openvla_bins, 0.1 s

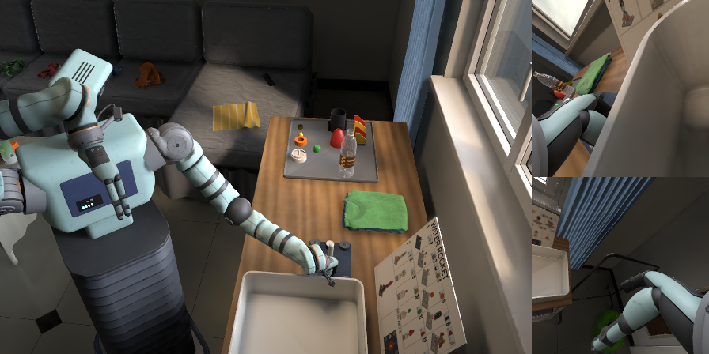R -296 42 902, 2 77 64, 53 53 -66, 81, tips 13 -10 103, 18 89 104, 3 90 105. L 208 332 1500, 2 77 64, -63 51 -59, 14, tips 13 -20 105, 12 -58 106, 6 -36 62. Base. Camera 1242, -2 -77 -63

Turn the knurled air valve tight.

128 128 128 128 128 128 255 128 128 128 128 128 128 128 128 128 128 128 128 128 137 135 0 128 124 128 129 131 127 128 128 128 128 128 128
